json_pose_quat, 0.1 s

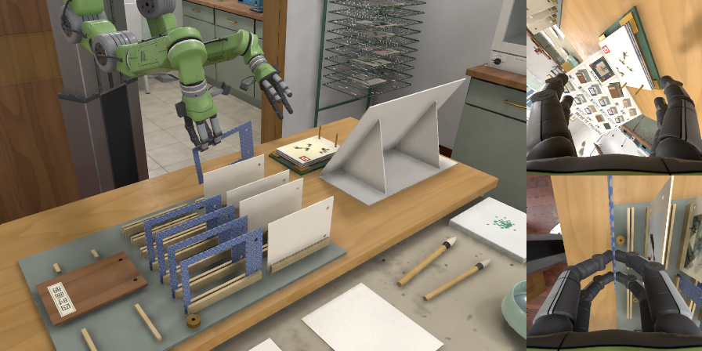R 457 -286 168, 1 24 -97, 85 -51 -12, 0, tips 18 -7 146, 18 6 147, -18 7 146, -18 -6 146. L 523 100 149, 71 -35 -61, -21 73 -65, 126, tips 18 74 147, 18 -74 147, -18 -74 146, -18 74 147. Base. Camera 979 -1184 651, -33 81 -49, 92 39 2
{"right": {"position": [0.457, -0.286, 0.168], "rotation": [0.104, -0.866, -0.485, -0.065], "gripper": 0.000, "thumb": [0.018, -0.007, 0.146], "index": [0.018, 0.006, 0.147], "middle": [-0.018, 0.007, 0.146], "ring": [-0.018, -0.006, 0.146]}, "left": {"position": [0.523, 0.100, 0.149], "rotation": [0.332, -0.229, 0.869, -0.288], "gripper": 0.126, "thumb": [0.018, 0.074, 0.147], "index": [0.018, -0.074, 0.147], "middle": [-0.018, -0.074, 0.146], "ring": [-0.018, 0.074, 0.147]}, "base": [0.000, 0.000, 0.000]}

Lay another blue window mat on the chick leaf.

{"right": {"position": [0.471, -0.222, 0.163], "rotation": [0.163, -0.866, -0.467, -0.079], "thumb": [0.018, 0.010, 0.137], "index": [0.018, -0.018, 0.132], "middle": [-0.018, -0.015, 0.133], "ring": [-0.018, 0.019, 0.132]}, "left": {"position": [0.513, 0.101, 0.159], "rotation": [0.366, -0.199, 0.853, -0.315], "thumb": [0.019, 0.073, 0.148]}}
